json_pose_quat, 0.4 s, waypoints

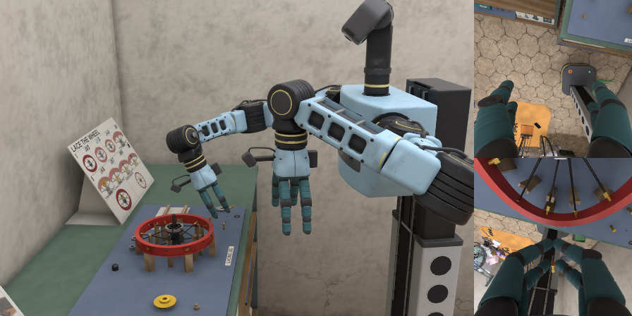R 453 -53 138, -42 9 -90, 7 -99 -13, 0, tips 19 -7 130, 19 7 130, -19 11 131, -19 -11 131. L 331 341 293, 0 0 -100, 0 -100 0, 112, tips 19 66 131, 19 -66 131, -19 -66 131, -19 66 131. Base. Camera 496 1219 683, -7 -95 -30, -100 8 -2
{"right": {"position": [0.453, -0.053, 0.138], "rotation": [0.058, -0.975, -0.047, 0.211], "gripper": 0.000, "thumb": [0.019, -0.007, 0.130], "index": [0.019, 0.007, 0.130], "middle": [-0.019, 0.011, 0.131], "ring": [-0.019, -0.011, 0.131]}, "left": {"position": [0.331, 0.341, 0.293], "rotation": [0.001, -1.000, 0.000, 0.001], "gripper": 0.112, "thumb": [0.019, 0.066, 0.131], "index": [0.019, -0.066, 0.131], "middle": [-0.019, -0.066, 0.131], "ring": [-0.019, 0.066, 0.131]}, "base": [0.000, 0.000, 0.000]}

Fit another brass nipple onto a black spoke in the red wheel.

{"right": {"position": [0.456, -0.017, 0.137], "rotation": [0.006, -0.884, -0.452, 0.124], "middle": [-0.019, 0.007, 0.130], "ring": [-0.019, -0.007, 0.130]}, "left": {"rotation": [0.000, -1.000, 0.000, 0.001]}}
